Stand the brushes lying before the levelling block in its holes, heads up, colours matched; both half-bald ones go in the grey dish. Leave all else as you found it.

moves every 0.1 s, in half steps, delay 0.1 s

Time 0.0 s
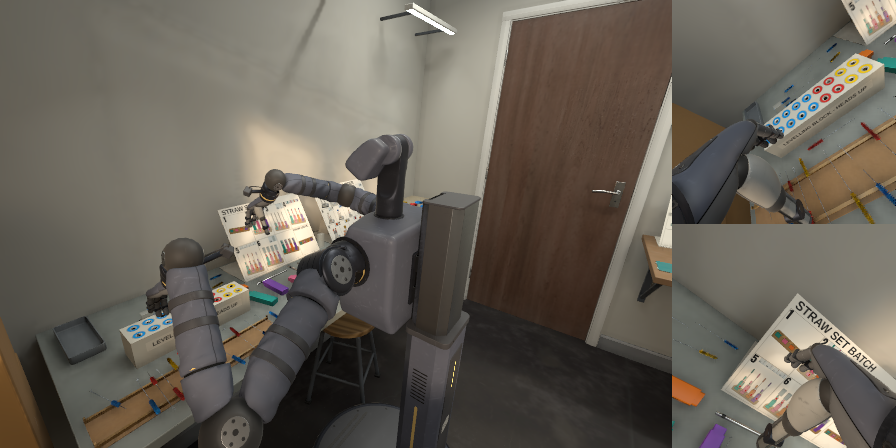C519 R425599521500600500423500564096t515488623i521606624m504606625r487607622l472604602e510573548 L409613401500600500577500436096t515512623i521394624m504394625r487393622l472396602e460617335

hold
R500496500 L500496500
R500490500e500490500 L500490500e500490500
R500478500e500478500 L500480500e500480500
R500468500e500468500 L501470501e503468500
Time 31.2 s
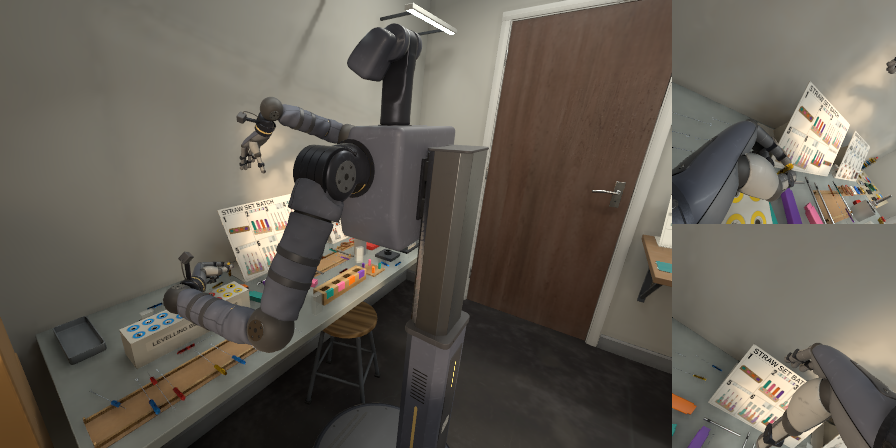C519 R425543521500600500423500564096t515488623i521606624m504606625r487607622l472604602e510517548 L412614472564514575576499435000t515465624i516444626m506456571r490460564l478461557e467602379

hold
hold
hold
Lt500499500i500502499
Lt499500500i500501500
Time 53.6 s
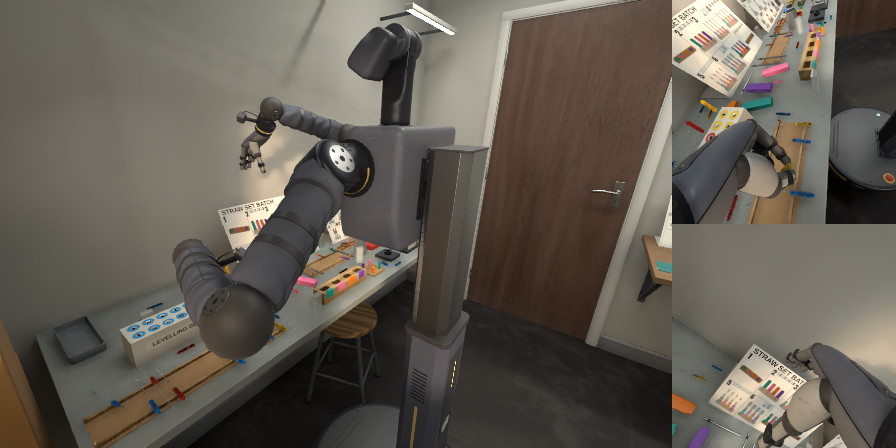C519 R425543521500600500423500564096t515488623i521606624m504606625r487607622l472604602e510517548 L441619417529594482500482402000t515463624i516442626m507456571r491460564l479461558e465565335

L497482552481450493500
L496482554483448498500
L494482553486448503500
L493480554486448509500
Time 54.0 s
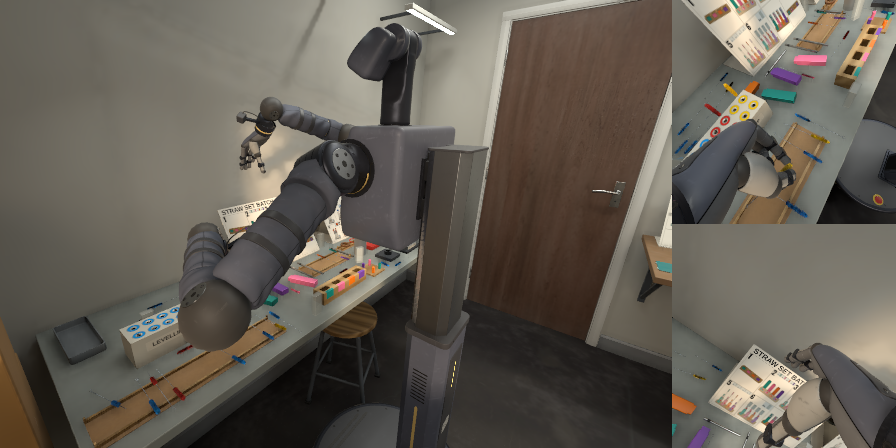C519 R425543521500600500423500564096t515488623i521606624m504606625r487607622l472604602e510517548 L440616428537591483535469411000t515463624i516442626m507456571r491460564l479461558e457567340

L490480557489446512500
L487478557493444516500
L486476558496442521500
L485474557501442525500
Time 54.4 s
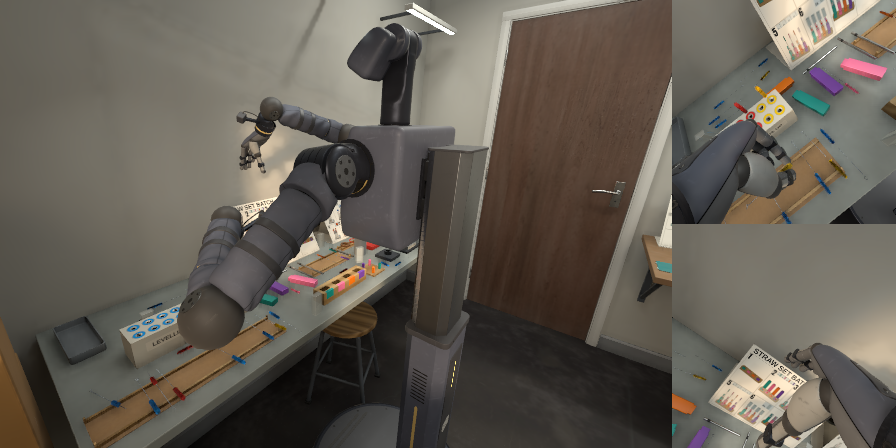C519 R425543521500600500423500564096t515488623i521606624m504606625r487607622l472604602e510517548 L437611441532594491570470435000t515463624i516442626m507456571r491460564l479461558e452576351

L482474554506442528500
L480474553512444528500
L480472547518446531500
L477474542522446532500
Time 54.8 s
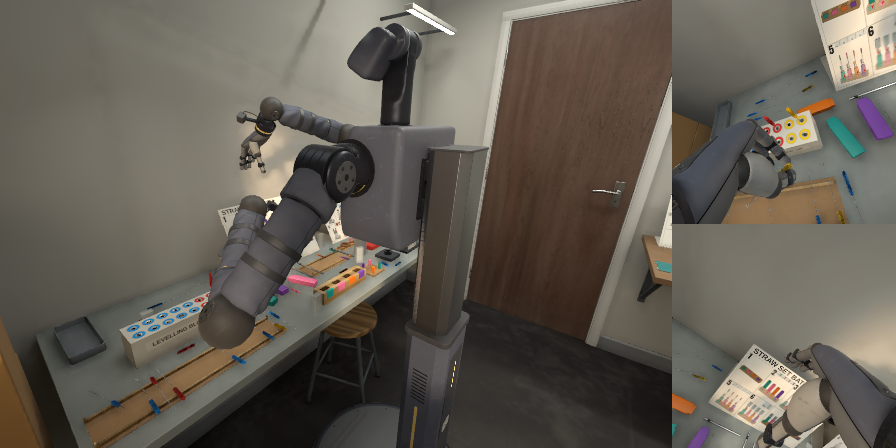C519 R425543521500600500423500564096t515488623i521606624m504606625r487607622l472604602e510517548 L432605453512599509595492469000t515463624i516442626m507456571r491460564l479461558e453589366

L477476536526448530500
L477476533529450530500
L475476529535452530500
L474476525539452529500
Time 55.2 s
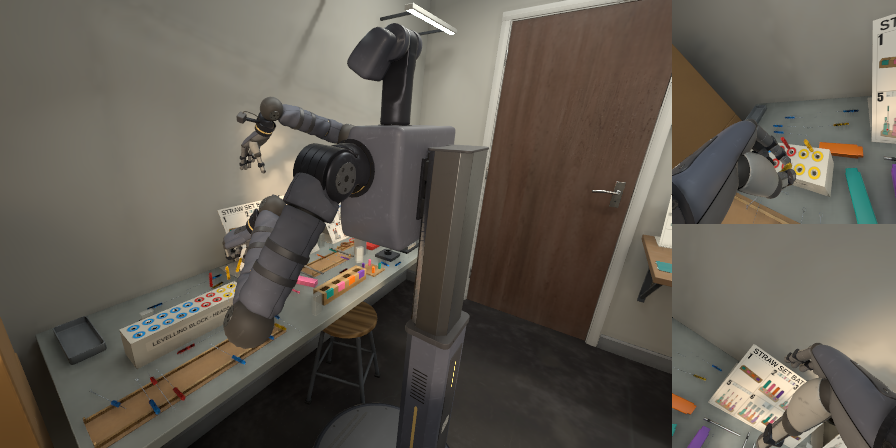C519 R425543521500600500423500564096t515488623i521606624m504606625r487607622l472604602e510517548 L426600461483594530599516507000t515463624i516442626m507456571r491460564l479461558e460598377

L472478521545454526500
L472478518547456526500e543522521
L472478512550458523500e540518519
L472480509554460521500e540518519
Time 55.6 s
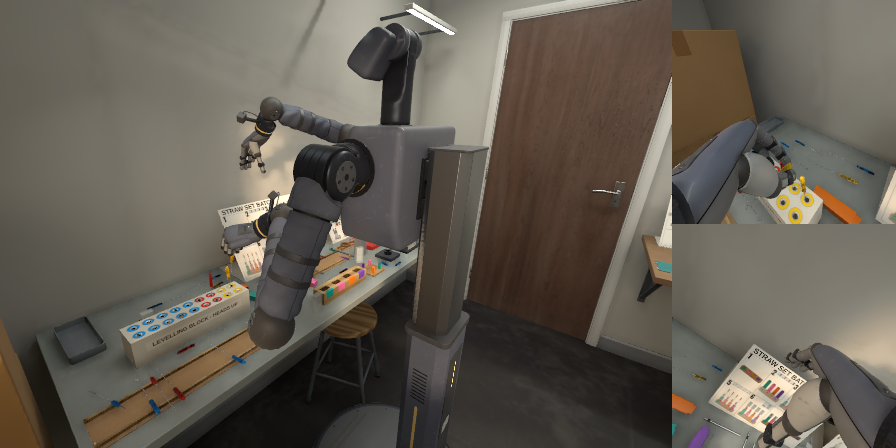C519 R425543521500600500423500564096t515488623i521606624m504606625r487607622l472604602e510517548 L418593466452571551584522549000t515463624i516442626m507456571r491460564l479461558e469603382

L470484505557462518500e540518519
L469484501557466515500e539514517
L470490497555470511500e534510513
L473496494551476510500e529506508
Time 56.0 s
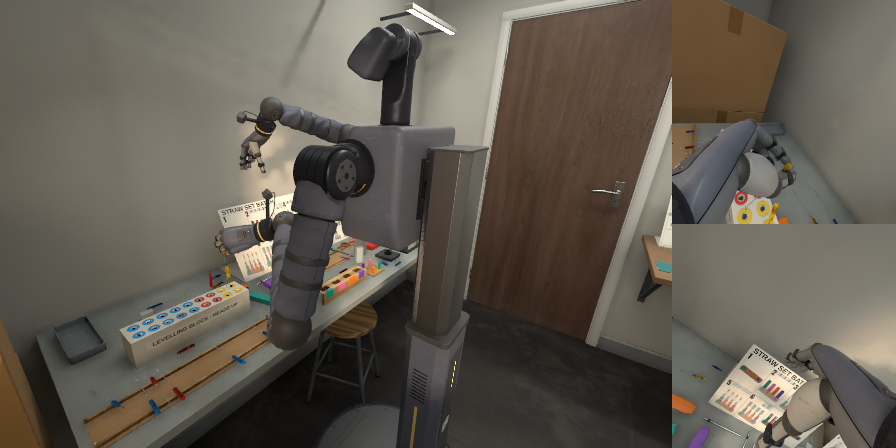C519 R425543521500600500423500564096t515488623i521606624m504606625r487607622l472604602e510517548 L412590466434545560569506572000t515463624i516442626m507456571r491460564l479461558e477606385

L479510491537484507500e521504498
L487518493521490504500e514502494
L494514495
hold
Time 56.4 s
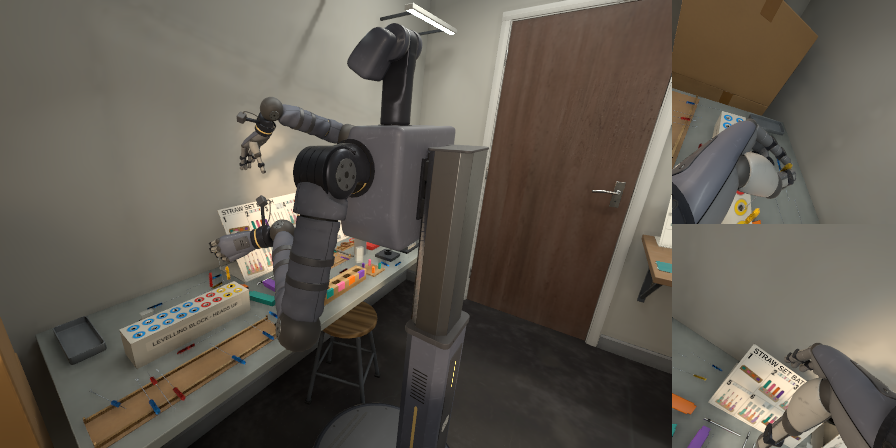C519 R425543521500600500423500564096t515488623i521606624m504606625r487607622l472604602e510517548 L408592465427531561563495577000t515463624i516442626m507456571r491460564l479461558e480607385

L500500500500500500500
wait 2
L500500500497502506500
L500500500496504510500
L500500500496502507500
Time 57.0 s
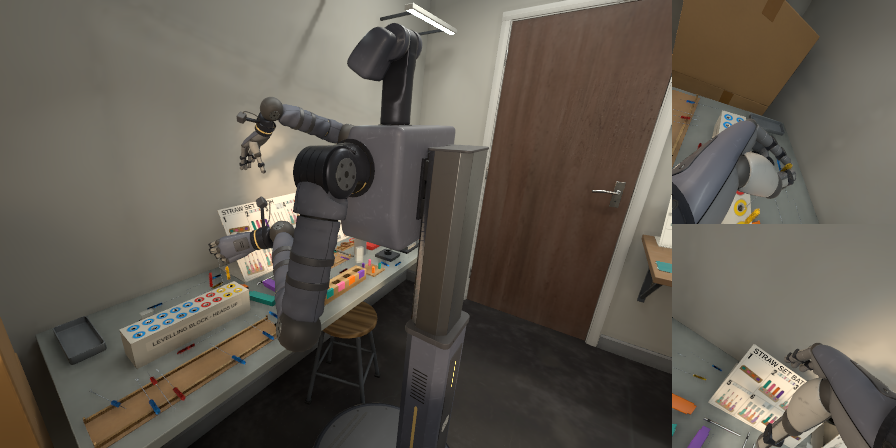C519 R425543521500600500423500564096t515488623i521606624m504606625r487607622l472604602e510517548 L408592465427530562564497577000t515463624i516442626m507456571r491460564l479461558e480606383

hold
hold
L500516500
L500530500
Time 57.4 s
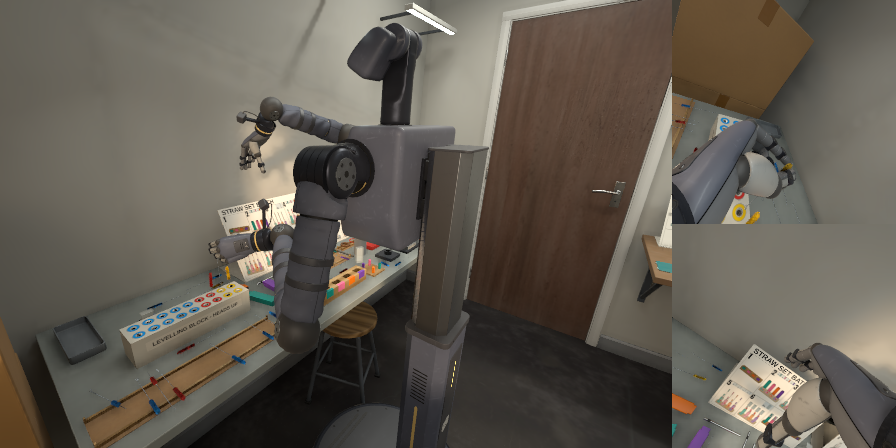C519 R425543521500600500423500564096t515488623i521606624m504606625r487607622l472604602e510517548 L408593465427529561564500577000t515463624i516442626m507456571r491460564l479461558e480606383

L500530500499502501500
L501522499
L501514499500500500500
L500510500
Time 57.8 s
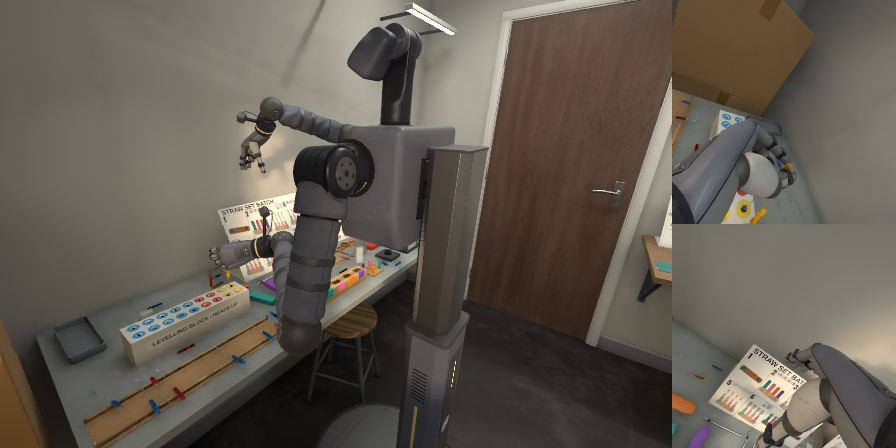C519 R425543521500600500423500564096t515488623i521606624m504606625r487607622l472604602e510517548 L408598465427529562565500576000t515463624i516442626m507456571r491460564l479461558e481606381

L500510500
L500512500
L500520500e497498494
L500530500
